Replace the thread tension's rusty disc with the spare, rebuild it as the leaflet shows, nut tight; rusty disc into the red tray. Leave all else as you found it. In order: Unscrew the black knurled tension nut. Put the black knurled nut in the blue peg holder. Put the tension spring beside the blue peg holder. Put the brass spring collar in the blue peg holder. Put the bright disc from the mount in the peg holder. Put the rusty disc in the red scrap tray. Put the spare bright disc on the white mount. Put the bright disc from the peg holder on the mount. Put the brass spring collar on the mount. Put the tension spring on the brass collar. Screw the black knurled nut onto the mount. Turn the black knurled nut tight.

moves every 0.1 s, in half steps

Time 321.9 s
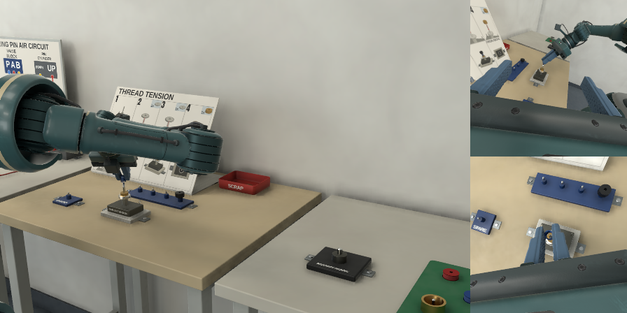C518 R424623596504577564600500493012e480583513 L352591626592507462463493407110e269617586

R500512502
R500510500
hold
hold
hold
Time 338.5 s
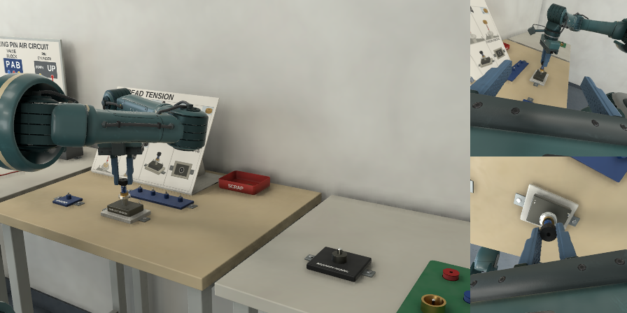C518 R424627594500600499600501504024e473577536 L352591626592507462463493407110e269617586

R502500502502614496500
R502500502502612496500
R502500502500612496500
R502502502500614496500
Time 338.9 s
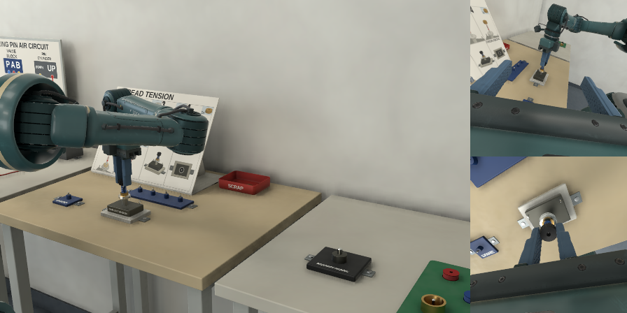C518 R424627594499600500563501422024e472579536 L352591626592507462463493407110e269617586

R502502502500612496500e498504502
R502500502500612496500
R502500502500614496500
R502500502500612496500
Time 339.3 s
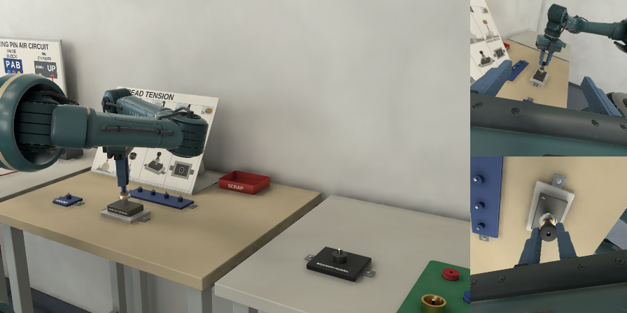C518 R424627594499600500496500400024e472581536 L352591626592507462463493407110e269617586

R502500502500588498500
R502500502500546498500
hold
hold
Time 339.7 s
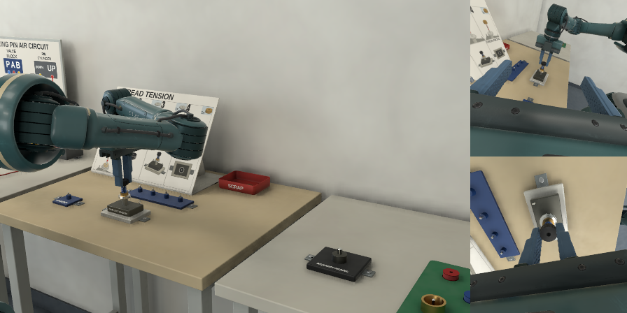C518 R424627594500600500448500415024e472582536 L352591626592507462463493407110e269617586

hold
R502500502500500500510
R502500502500500500508
R500502500
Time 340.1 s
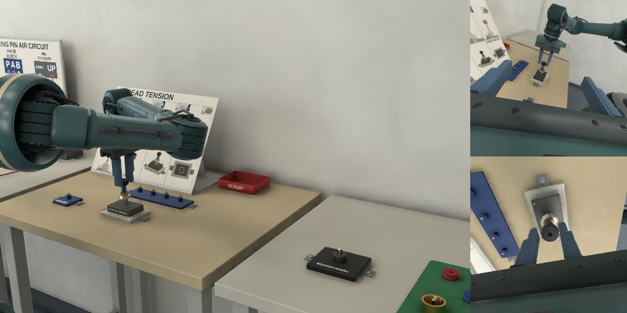C518 R425627594500600500448500415032e472582536 L352591626592507462463493407110e269617586

hold
R498500498500474500500
R500500500498430500500
R500500500498400502500
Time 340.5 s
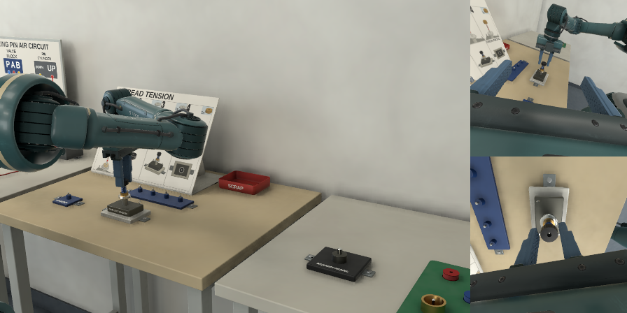C518 R425627594500600500478500402032e472581536 L352591626592507462463493407110e269617586

R500500500500388502500e504486500
R500498500500388502500
R500500500500388502500
R500500500500388502500
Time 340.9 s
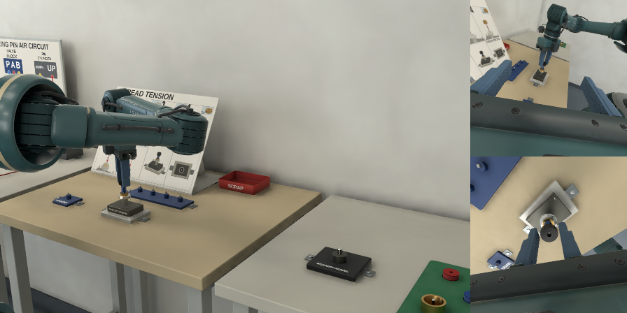C518 R425627594500600500555500417032e472579536 L352591626592507462463493407110e269617586

R500500500500386502500
R500500500500386502500
R500500500498388502500
R500500500498388502500
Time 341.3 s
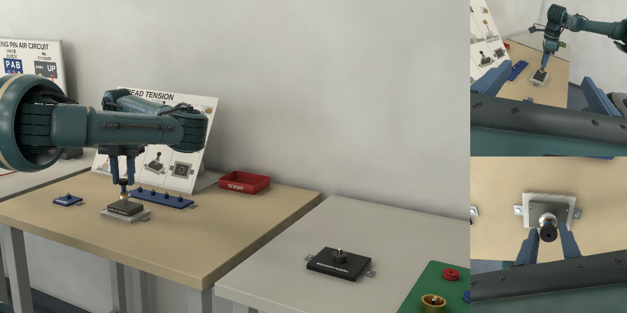C518 R425627594500600500597500474032e472578536 L352591626592507462463493407110e269617586

R500500500500388502500
R500500500500388502500
R502500500500388502500e502486500
R500500500500388502500
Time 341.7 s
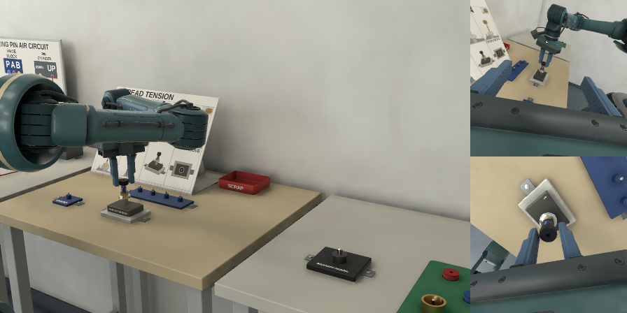C518 R425627594500600500579500561032e473576536 L352591626592507462463493407110e269617586

R500500500500386502500
R500500500498388502500
R500500500498388502500
R500500500500388502500
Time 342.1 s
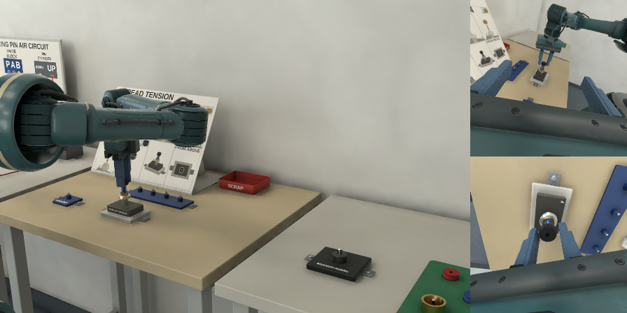C518 R425627594500600500509500600032e473575537 L352591626592507462463493407110e269617586

R500500500500388502500
R500500500500390502500
R500500500498388502500
R500500500498388502500
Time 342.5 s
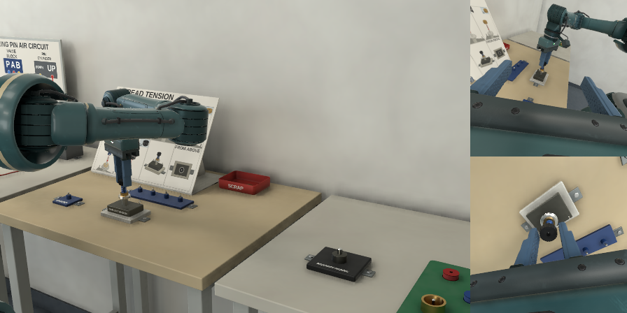C518 R425627594500600500434500575032e473574536 L352591626592507462463493407110e269617586

R500500500500388502500
R500500500500388502500
R500498500500388502500e500488502
R500500500498388502500
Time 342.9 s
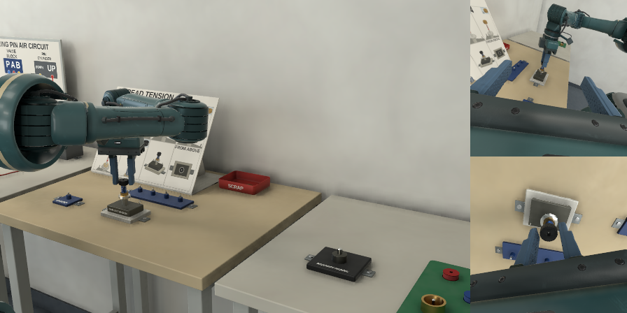C518 R425627594500600500400500502032e473573536 L352591626592507462463493407110e269617586

R500500500500386502500
R500500500500412502500
R500500500500456500500
R500500500
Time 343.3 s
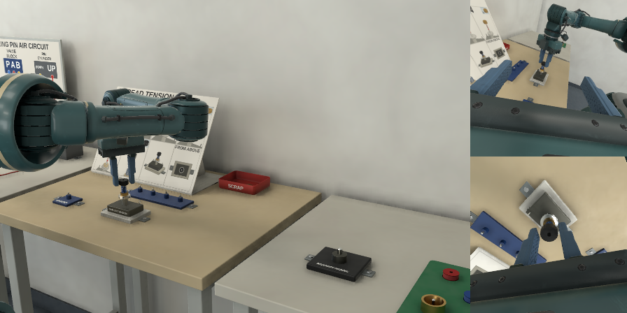C518 R425627594500600500411500454032e473572536 L352591626592507462463493407110e269617586

hold
R500500500500500500468
hold
hold
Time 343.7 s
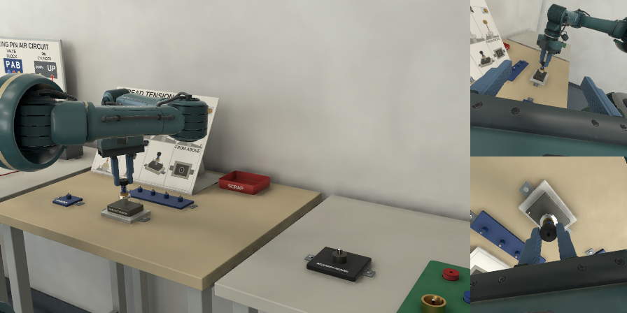C518 R424627594500600500412500453024e473572537 L352591626592507462463493407110e269617586

hold
R502500500500526500500
R502500500500570498500
R502500500500600498500
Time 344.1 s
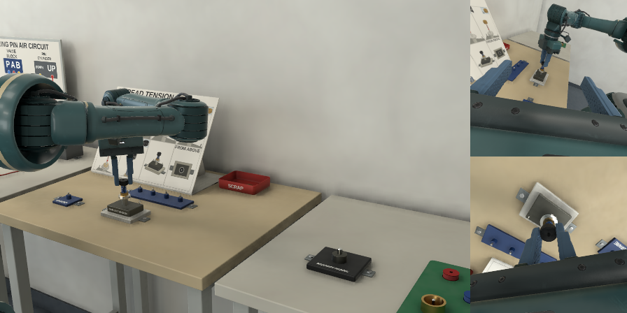C518 R424627594500600500401500484024e473572537 L352591626592507462463493407110e269617586

R502500500500610498500
R502500500500612496500
R502500500500612496500
R500500500500612496500e500496502
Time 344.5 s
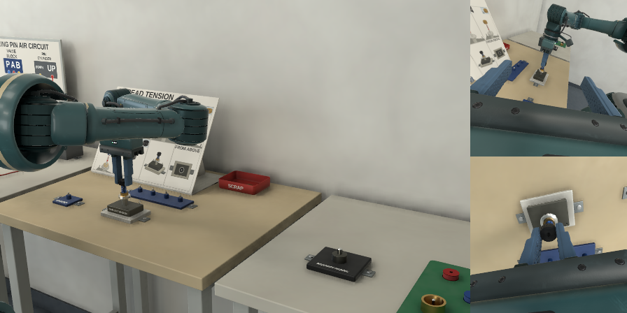C518 R424627594499600500421499561024e473574536 L352591626592507462463493407110e269617586

R500500500500614496500
R500500500500612496500
R500500500500612496500
R500500500500612498500
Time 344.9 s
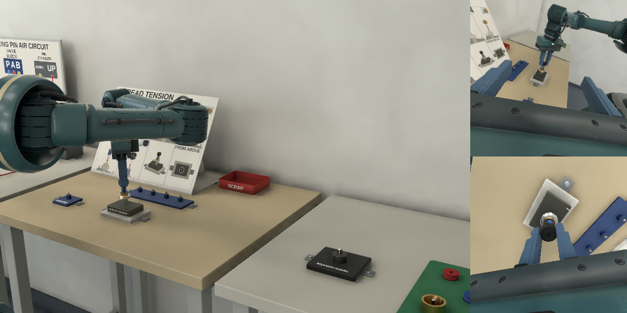C518 R424627594500600500480500598024e473574536 L352591626592507462463493407110e269617586

R500500502500612498500
R500500502500612498500
R500500502502612498500
R500500502502612498500
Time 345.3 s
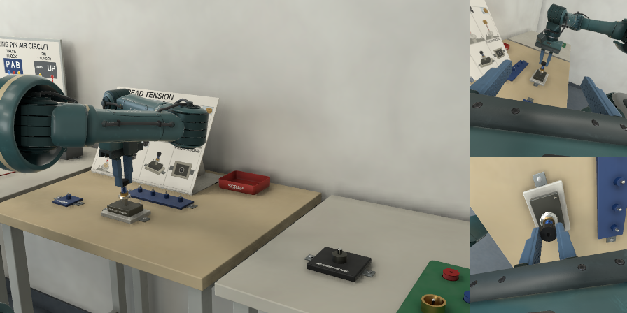C518 R424627594500600500558500582024e473576536 L352591625592507462463493407110e269617586

R500500502502614498500
R500500502500614498500
R500500502500612496500
R500500502502612496500
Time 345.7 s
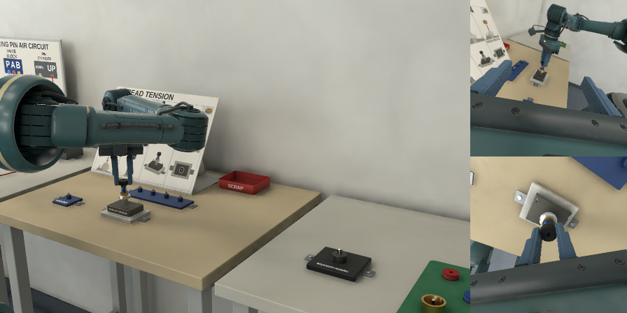C518 R424627594500600499600500503023e473577536 L352591626592507462463493407110e269617586

R500500502502614496500e500498500
R500500502502612496500
R500500502500612498500
R502500502500612498500
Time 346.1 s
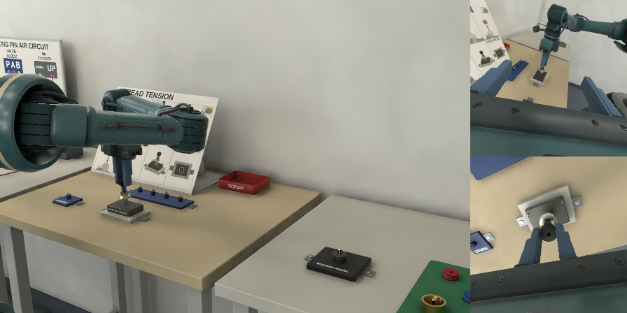C518 R424627594499600500570501428023e473578536 L352591625592507462463493407110e269617586

R502500502500612496500
R500500502500612496500
R500500502500612496500
R500500502500614498500
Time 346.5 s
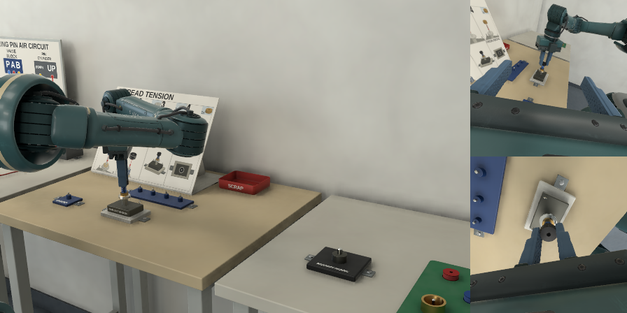C518 R424627594500600500496500400023e472580536 L352591626592507462463493407110e269617586

R500500502500612498500
R500500502500588498500
R500500502502544498500
R500500502502512500500
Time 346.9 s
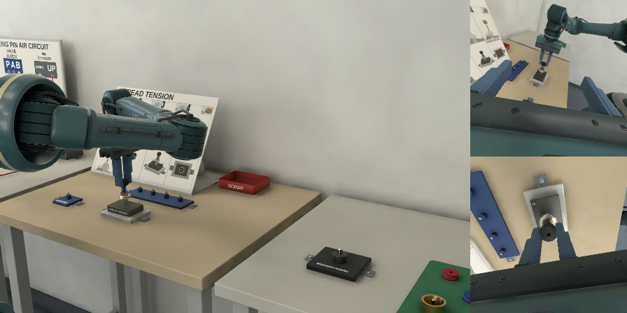C518 R424627594500600500448500414023e472582536 L352591626592507462463493407110e269617586

hold
hold
R500500500500500500510
R500500500500500500509
hold
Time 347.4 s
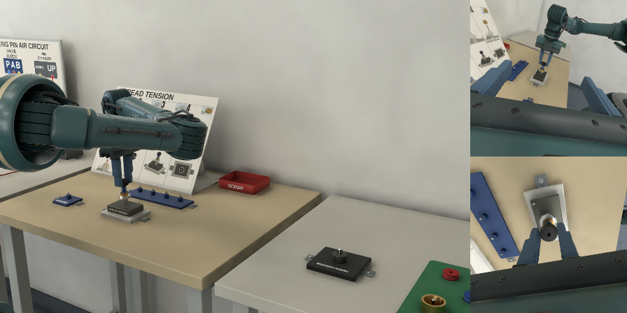C518 R424627594500600500447500415027e472582536 L352591626592507462463493407110e269617586

hold
R500500500500474500500
R500502500500430502500
R500500500500400502500
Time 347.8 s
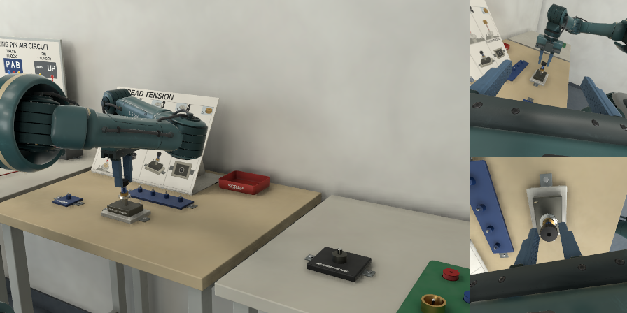C518 R425627594500600500468500405032e472581536 L352591626592507462463493407110e269617586

R500500500500390502500e504484500
R500500500498388502500
R502500500498388502500
R500500500500388502500
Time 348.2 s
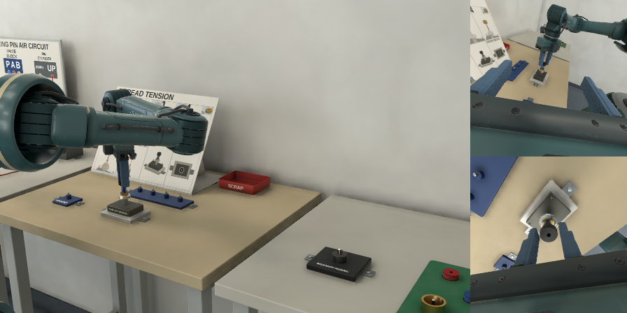C518 R425627594500600500546500411032e472579536 L352591626592507462463493407110e269617586

R500500500500388502500
R500500500500388502500
R500500500500388502500
R500500500500388502500
